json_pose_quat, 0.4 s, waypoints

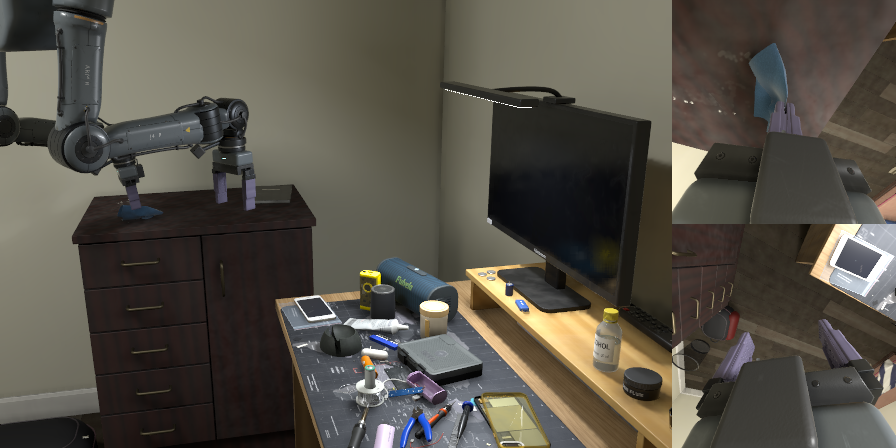R 345 -250 148, 0 0 -100, 0 -100 0, 94. L 378 268 45, 13 -6 -99, -40 -92 0, 2. Base. Camera -631 -1496 550, 70 66 -28, 68 -73 -2
{"right": {"position": [0.345, -0.250, 0.148], "rotation": [0.000, -1.000, 0.000, 0.000], "gripper": 0.094}, "left": {"position": [0.378, 0.268, 0.045], "rotation": [0.015, 0.977, -0.201, 0.070], "gripper": 0.002}, "base": [0.000, 0.000, 0.000]}

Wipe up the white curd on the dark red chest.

{"left": {"position": [0.386, 0.308, 0.077], "rotation": [0.016, 0.977, -0.200, 0.068], "gripper": 0.000}}
